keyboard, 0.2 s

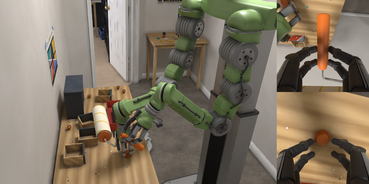R -59 903 1039, 1 100 0, 38 0 -92, 42, tips 18 -29 146, 18 28 146, -18 29 145, -18 -29 145. L -34 698 884, -60 79 -14, 23 0 -97, 21, tips 19 18 146, 18 -19 146, -18 -18 146, -18 18 146. Base. Camera 938, 1 48 88, 100 -1 0

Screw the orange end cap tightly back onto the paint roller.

R> f9 x8 thumb 0 6 -1 index 0 -8 -1 middle 0 -8 -1 ring 0 8 -1 L> x15 thumb -1 1 0 index 1 0 0 ring 1 0 0
